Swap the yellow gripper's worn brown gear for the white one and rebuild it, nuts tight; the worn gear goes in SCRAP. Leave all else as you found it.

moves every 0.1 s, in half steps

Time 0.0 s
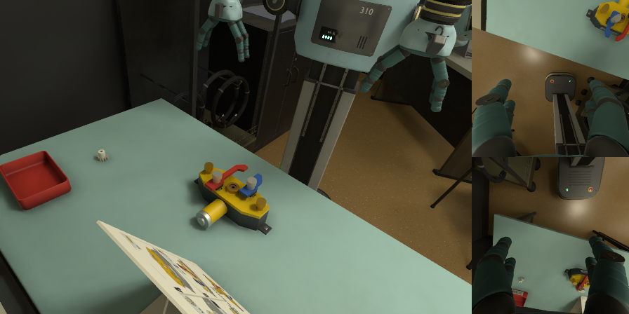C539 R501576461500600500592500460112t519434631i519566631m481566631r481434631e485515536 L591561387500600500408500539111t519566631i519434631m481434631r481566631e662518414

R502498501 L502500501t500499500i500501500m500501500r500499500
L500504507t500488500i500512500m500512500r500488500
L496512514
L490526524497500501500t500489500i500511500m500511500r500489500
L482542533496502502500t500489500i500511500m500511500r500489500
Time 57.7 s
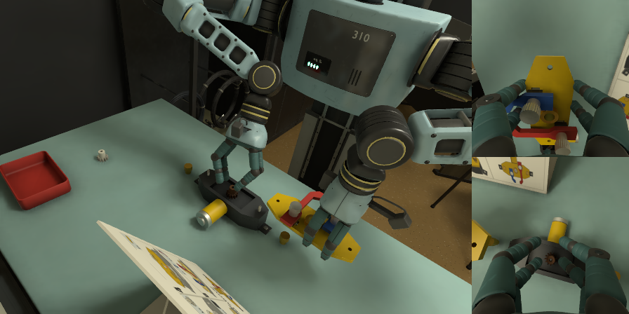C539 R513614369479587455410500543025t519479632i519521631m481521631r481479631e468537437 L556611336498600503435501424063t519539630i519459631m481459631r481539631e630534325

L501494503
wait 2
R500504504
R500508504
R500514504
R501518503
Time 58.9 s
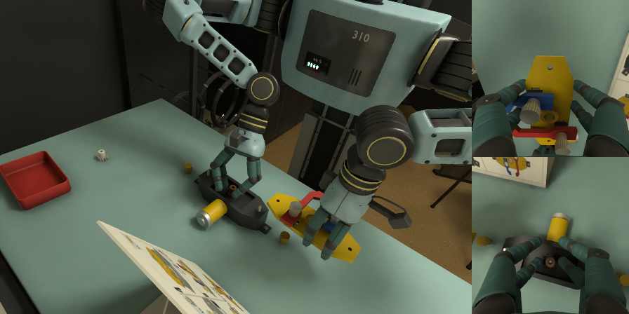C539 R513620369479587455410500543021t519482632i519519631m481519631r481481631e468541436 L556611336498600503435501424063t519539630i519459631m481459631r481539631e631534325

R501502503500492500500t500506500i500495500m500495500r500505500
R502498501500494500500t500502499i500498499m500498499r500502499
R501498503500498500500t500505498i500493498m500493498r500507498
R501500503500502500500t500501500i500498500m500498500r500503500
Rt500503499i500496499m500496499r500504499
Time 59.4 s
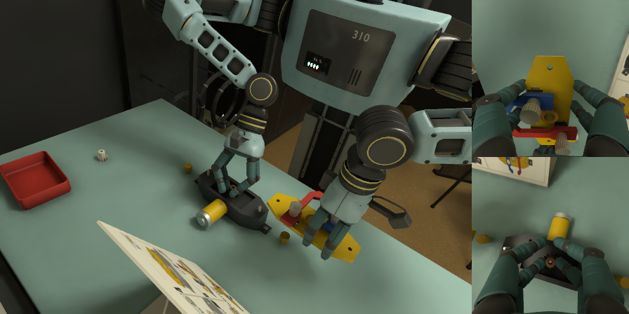C539 R513620369480587455409500540009t519488631i519513630m481515631r481485631e468540436 L556611336498600503435501424063t519539630i519459631m481459631r481539631e630534325

R501498503500504500500t500505498i500493497m500492497r500508497
Rt500499500i500501500m500499500r500501500
Ri500503502m500499501
R501500503500502500500t500496502r500501501
Ri500502501
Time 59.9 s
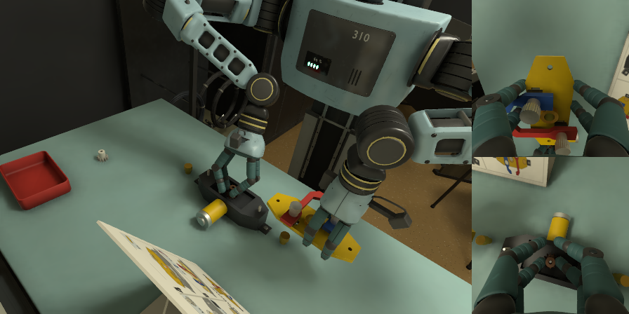C539 R513620369479587455409500542010t519487631i519513631m481515632r481485631e468540435 L556611336498600503435501424063t519539630i519459631m481459631r481539631e630534325

hold
Rm500498500r500502500
Rm500497499
hold
R501498503r500503499
R501496503m500497499
R501492503
R499486502r500503498
R501482503m500497498
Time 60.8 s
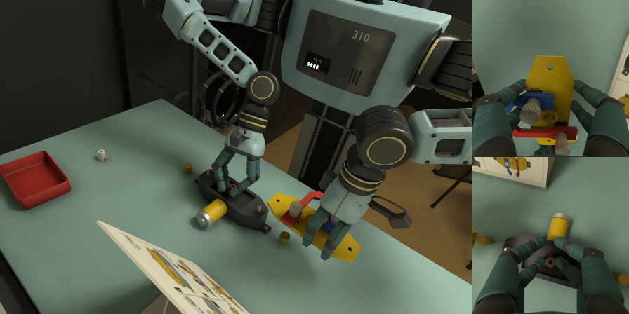C539 R513619369479587455409500542011t519486631i519513631m481514632r481486631e468540436 L556611336498600503435501424063t519539630i519459631m481459631r481539631e630534325

R501478503m500496498
R501478503
R498478499r500504499
R497478493
R492478483
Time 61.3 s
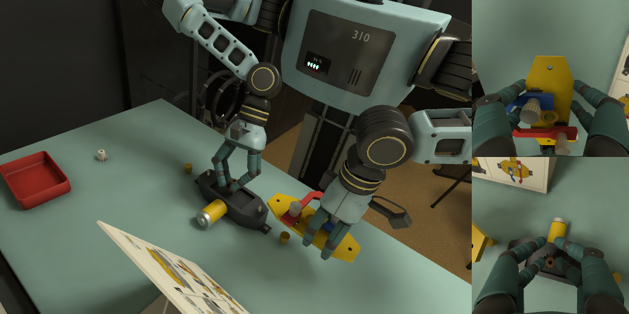C539 R512614368479587455409500542011t519486631i519513631m481514631r481485631e468537437 L556611336498600503435501424063t519539630i519459631m481459631r481539631e630534325

R489478477
R489482477
R490486482r500505499
R495492490m500496499
Rr500505498
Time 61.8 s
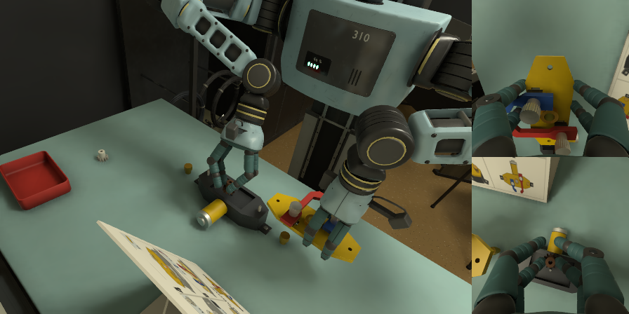C539 R510611364479587456409500542011t519486631i519513631m481514631r481486632e469536436 L556611336498600503435501424063t519539630i519459631m481459631r481539631e630534325

hold
Rr500505498
hold
R498498503m500495498
R485498505
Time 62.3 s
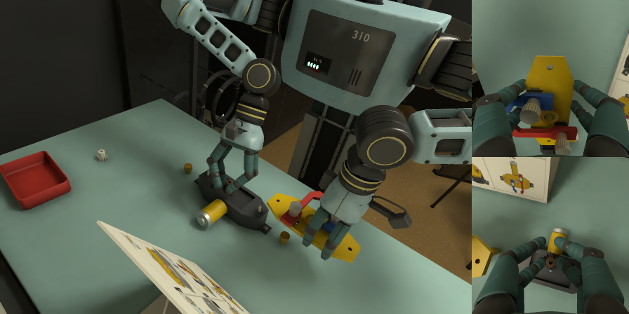C539 R510611364479587455409500542011t519486631i519513631m481514631r481486631e469536436 L556611336498600503435501424063t519539630i519459631m481459631r481539631e631534325

R470496507497502501500
R444496510m500495498
R424494512m500494498e479492557
R410494513
R404494514
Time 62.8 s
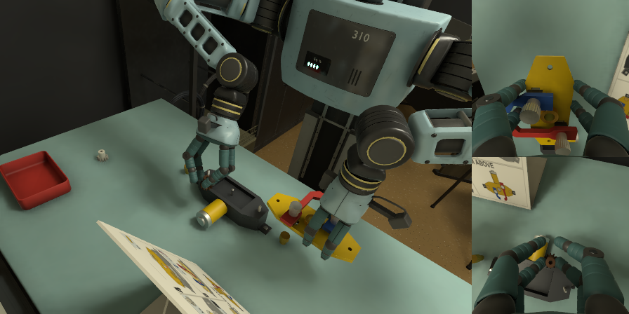C539 R496610365478586455410500543011t519486631i519513631m481514631r481486631e465535446 L556611336498600503435501424063t519539630i519459631m481459631r481539631e631534325

R402496515500502500500
R399498515500506500500
R392500515500512500500
R386502517500516500500
R383504517499520502500
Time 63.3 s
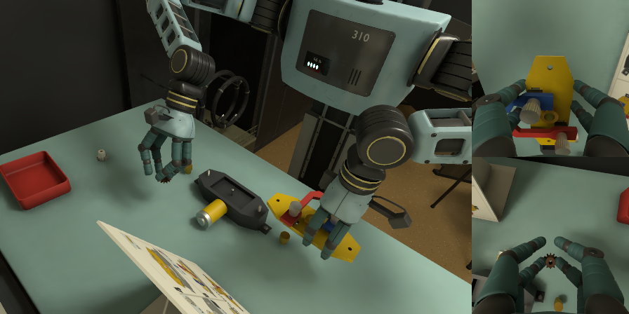C539 R472611368476587456413501549011t519486631i519513631m481514631r481486631e462537460 L556611336498600503435501424063t519539630i519459631m481459631r481539631e631534325

R383506517499522502500e497506528
R383506517499522502500m500493498e498504522
R382506516501522503500r500505498
R382506516502522501500 Lt500478497i500537490
R382504516500522500500
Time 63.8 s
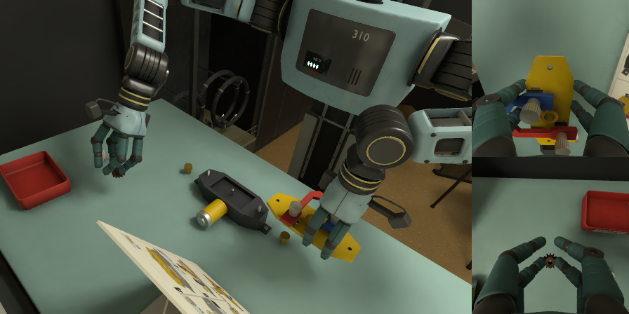C539 R446612371469587461422500563011t519486631i519513631m481513631r481486631e461539465 L556611336498600503435501424063t519539630i519459631m481459631r481539631e630534325

R381504518499522502500r500506498
R383506517499522502500 Lt500477497i500538489m500539489r500464490
R383506517501522503500 Lt500476497i500539489r500463489
R383506517501522503500
R385504516499522502500r500507498e501512468 Lt500475496i500540488m500541488r500462488
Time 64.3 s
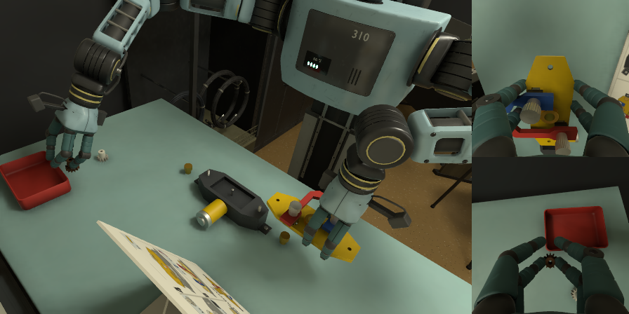C539 R419614375463587467433500574011t519486631i519513631m481513631r481486631e461542464 L556611336498600503435501424063t519539631i519460631m481459631r481539631e631534325

R389504516499520502500e503510462 Lt500474495i500541487m500542487r500461487
R410502513499518502500e502512459
R433500510499514502500
R464500506
R486498503r500507498
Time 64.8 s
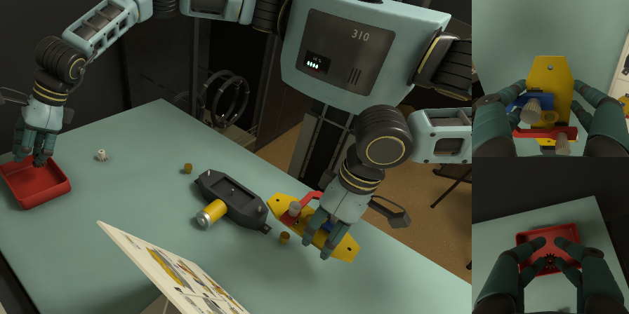C539 R403615377460587471441501581011t519486631i519513631m481514631r481486631e461544457 L556611336498600503435501424063t519539631i519460631m481459631r481539631e630534325

hold
hold
hold
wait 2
R504498500
Rr500508497
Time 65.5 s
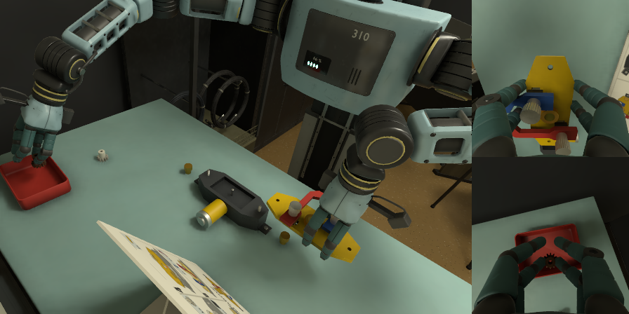C539 R403615377460587471442500581011t519486631i519513631m481514631r481486631e461544457 L556611336498600503435501424063t519539631i519460631m481459631r481539631e630534325

hold
hold
R504506500502500501500
R506518499
R507536500
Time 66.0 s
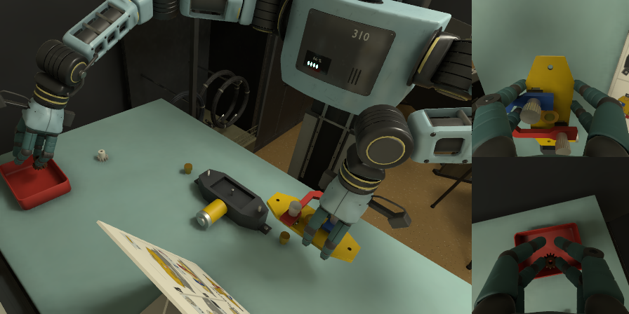C539 R403617376459587471442499581011t519486631i519513631m481514631r481486631e461544456 L556611336498600503435501424063t519539631i519460631m481459631r481539631e630534325

R507548500
R508548503
R504540505
R504526505
R503516502t500494500i500506500m500499498r500502498
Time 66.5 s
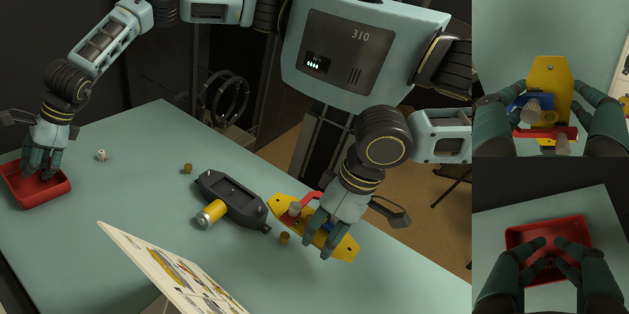C539 R404626376459587471442499581011t519486631i519513631m481514631r481486631e461548454 L556611336498600503435501424063t519539631i519460631m481459631r481539631e630534325

R503506502500498500500t500493500i500508500m500502498r500499498
Rm500503498r500497498
Rm500504499r500496499
Rm500504500r500495500
Rm500504501r500495501
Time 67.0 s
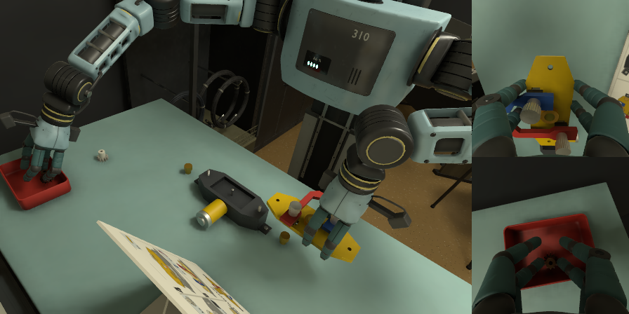C539 R404627376460587471441499581025t519479631i519521631m481519630r481482630e462549454 L556611336498600503435501424063t519539631i519460631m481459631r481539631e630534325

hold
Rm500502501r500498501
Rr500499501
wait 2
R502486501
R503472502497500501500
R511452509
